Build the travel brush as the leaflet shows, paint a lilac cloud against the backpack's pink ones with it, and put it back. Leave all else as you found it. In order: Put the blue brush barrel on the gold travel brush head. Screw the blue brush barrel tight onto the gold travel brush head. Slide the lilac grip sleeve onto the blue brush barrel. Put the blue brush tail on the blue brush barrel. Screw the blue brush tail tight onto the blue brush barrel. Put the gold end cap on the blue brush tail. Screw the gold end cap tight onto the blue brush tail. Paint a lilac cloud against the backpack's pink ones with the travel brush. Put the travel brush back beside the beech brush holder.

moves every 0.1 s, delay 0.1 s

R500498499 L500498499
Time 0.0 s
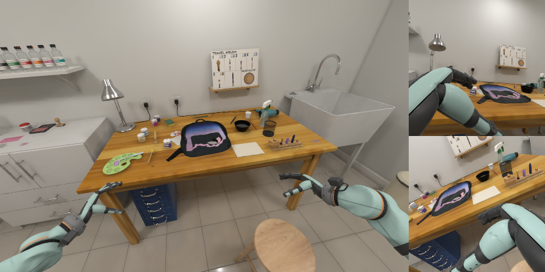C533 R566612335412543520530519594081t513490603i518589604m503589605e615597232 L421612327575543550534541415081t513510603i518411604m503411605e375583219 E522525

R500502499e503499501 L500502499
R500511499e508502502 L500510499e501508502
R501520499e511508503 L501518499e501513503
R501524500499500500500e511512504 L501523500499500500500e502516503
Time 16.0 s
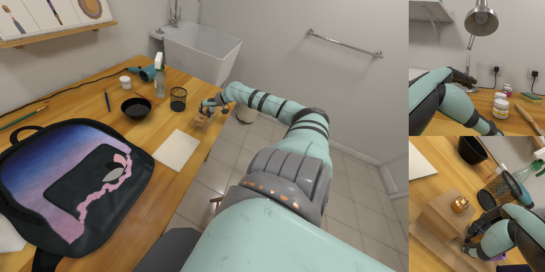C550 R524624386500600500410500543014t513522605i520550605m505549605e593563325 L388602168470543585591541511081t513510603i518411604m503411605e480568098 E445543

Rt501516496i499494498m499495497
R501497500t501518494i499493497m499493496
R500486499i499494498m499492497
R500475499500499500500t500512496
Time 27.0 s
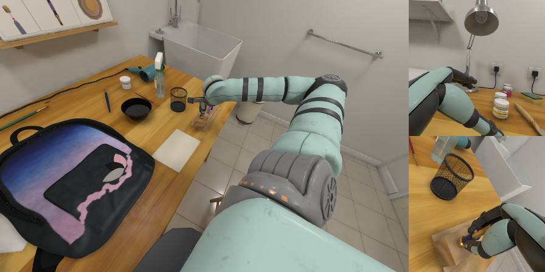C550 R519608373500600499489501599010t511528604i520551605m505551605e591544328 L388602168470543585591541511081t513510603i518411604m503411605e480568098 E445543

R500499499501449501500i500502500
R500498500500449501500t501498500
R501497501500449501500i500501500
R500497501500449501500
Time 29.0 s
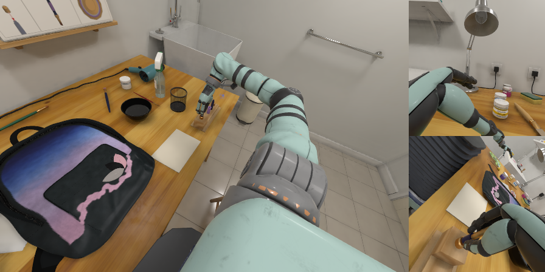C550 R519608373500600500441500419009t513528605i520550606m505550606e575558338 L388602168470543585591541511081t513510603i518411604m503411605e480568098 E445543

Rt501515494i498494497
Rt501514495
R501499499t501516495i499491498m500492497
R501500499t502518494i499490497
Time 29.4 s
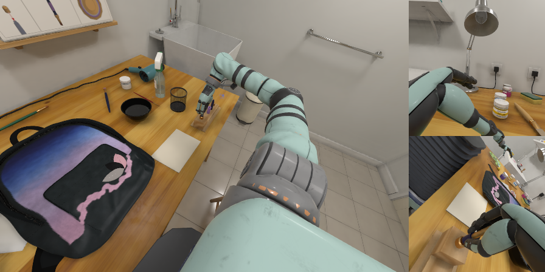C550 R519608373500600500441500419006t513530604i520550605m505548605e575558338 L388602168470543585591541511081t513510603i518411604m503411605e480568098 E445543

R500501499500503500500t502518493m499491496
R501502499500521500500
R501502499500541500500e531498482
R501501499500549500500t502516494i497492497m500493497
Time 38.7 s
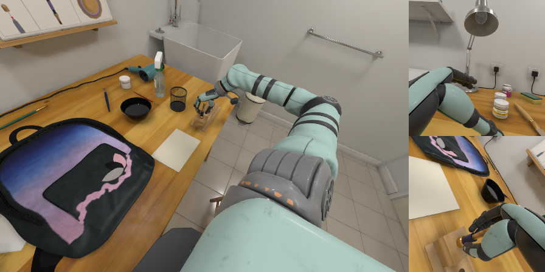C550 R519608373501600500400501491018t512524604i520555605m506555605e593554325 L388602168470543585591541511081t513510603i518411604m503411605e480568098 E445543

R500497499500449500500
R500497499500449500500
R500496500500461500500
R501496500500481499500
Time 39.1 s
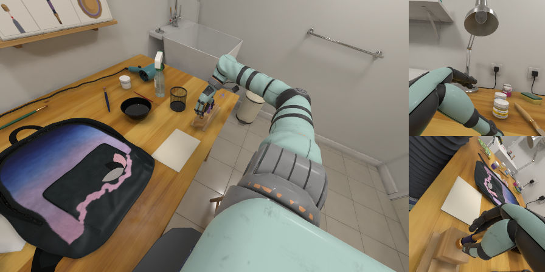C550 R519608373499600500429499430020t512523605i520555605m506555605e579557336 L388602168470543585591541511081t513510603i518411604m503411605e480568098 E445543

hold
hold
hold
Rt500506500i500496501m500495500
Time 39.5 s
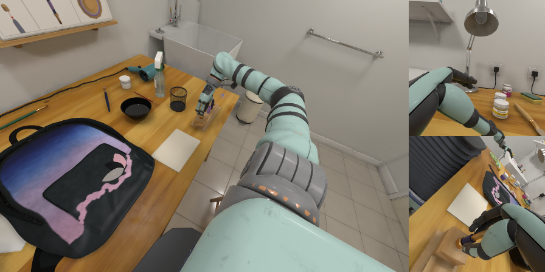C550 R519608373500600500441500419020t512523605i520555605m506555605e575557338 L388602168470543585591541511081t513510603i518411604m503411605e480568098 E445543

hold
Rt500506500i500495500m500494500
Rt501503499i500497499m499499499
Rt501509497i499495498m499496498
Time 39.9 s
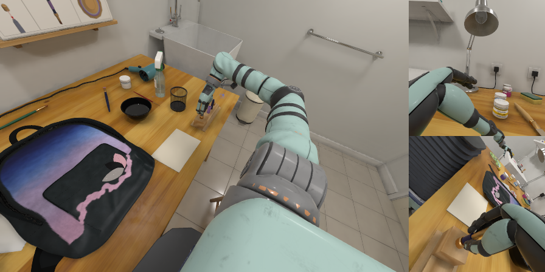C550 R519608373500600500441500419011t512528605i520552606m506551606e575557338 L388602168470543585591541511081t513510603i518411604m503411605e480568098 E445543

Rt502516494i499492497m499493496
Rt502517493i499492497m500492496
Ri499492497
R500499499t501516494i498492497
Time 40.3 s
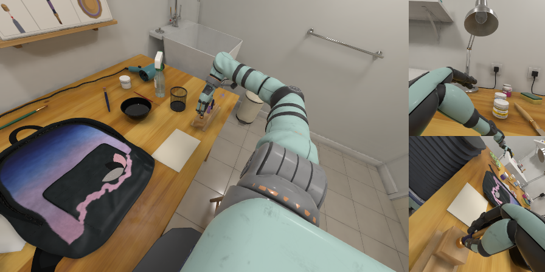C550 R519608373500600500441500419006t513531604i520549605m505549604e575557338 L388602168470543585591541511081t513510603i518411604m503411605e480568098 E445543

R500501499m499492497
R501501499500512500500
R501501499500532500500t502517493i498492497
R501501499500546500500t503519492i498491497m500491496e534495479
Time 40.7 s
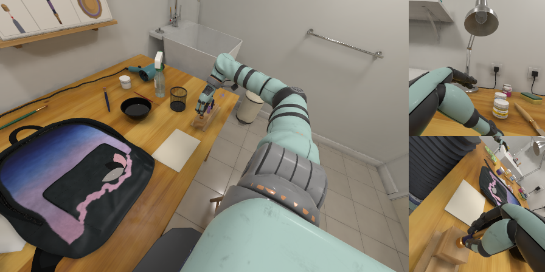C550 R519608373500600500430500428006t512531604i520549605m505549604e577557337 L388602168470543585591541511081t513510603i518411604m503411605e480568098 E445543

R501501499501551500500t503522490i498489496m500490495
R501501499501551500500t503521491
R501501499500551501500
R501501500500550501500i498490496
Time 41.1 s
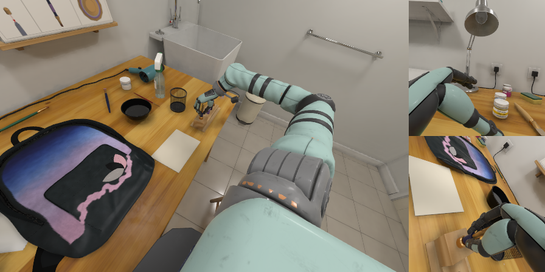C550 R519609374501600500400501496005t511531604i520548605m505549604e590554328 L388603168470543585591541511081t513510603i518411604m503411605e479569098 E445543

R501501500501547500500
R500502499500544500500e505477494
R499502498500543501500e504504496
R500502499500544501500e501513500
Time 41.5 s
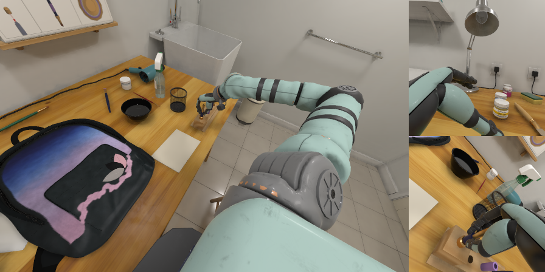C550 R519609373501600499421501562005t511531604i520548605m505549604e596543323 L388603168470543585591541512081t513510603i518411604m503411605e479569098 E445543

R500501500501547501500
R500501500501550500500
R500501500500551500500
R500501500500549500500
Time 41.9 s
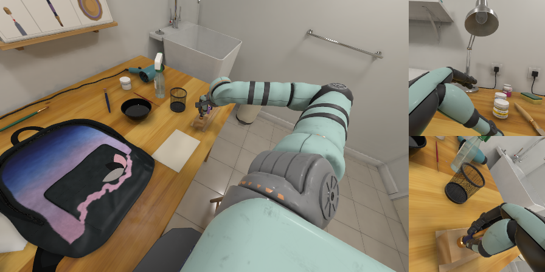C550 R518609373500600499483501598005t511531604i520548605m505549604e592545326 L388603168470543585591541512081t513510603i518411604m503411605e479569098 E445543

R501501501501532499500
R501501501501512499500t506521490
hold
hold
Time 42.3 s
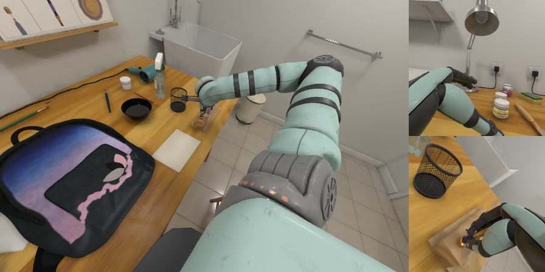C550 R519609373500600501521499598005t511531603i520548605m505549604e580533334 L388603168470543585591541512081t513510603i518411604m503411605e480569098 E445543

hold
R501500500t504517494i498492497m499492497
Rt502507498i499497499m500497499
R501499500t500499500i500501500m500501500
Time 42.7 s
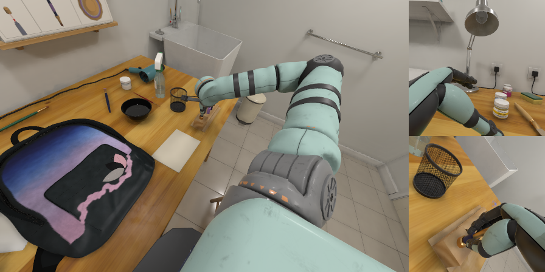C550 R519609373500600501521499598005t511531603i520548605m505549604e579533334 L388603168470543585591541512081t513510603i518411604m503411605e479569098 E445543

R501498500499497500500t500499500
R501498500499479500500t500499500i500502500m500502500e528525488
R501499499500459501500t500498500i500502500m500503500
R502499499500451501500t500497500i500503500m500504500
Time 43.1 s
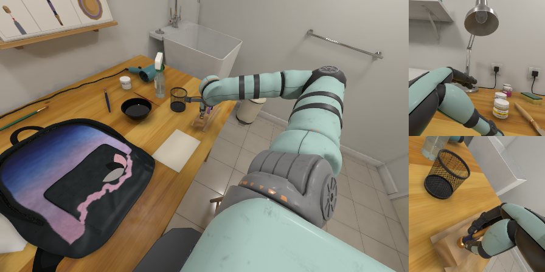C550 R519609373500600499498501600010t511529604i520551605m505551605e585537331 L388603168470543585591541511081t513510603i518411604m503411605e480568098 E445543

R502498499500449500500i500503500e526519478
R501498500500450500500t501497500i500502500m500501500
R500498500500451501500
R501498501500451501500t501498500i500501500m500500501
